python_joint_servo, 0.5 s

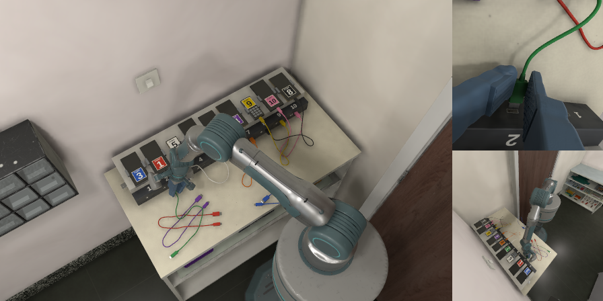R joints -21 66 89 42 23 -18, 581 281 838, 2 28 -96, -1 96 28, 14. Torso joints 346. Base. Camera -120 429 2403, 42 -24 -88, -55 -84 -3
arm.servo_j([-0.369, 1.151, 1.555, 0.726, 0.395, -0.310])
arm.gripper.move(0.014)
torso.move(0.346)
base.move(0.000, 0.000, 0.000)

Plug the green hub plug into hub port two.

arm.servo_j([-0.367, 1.159, 1.532, 0.711, 0.401, -0.295])
arm.gripper.move(0.008)
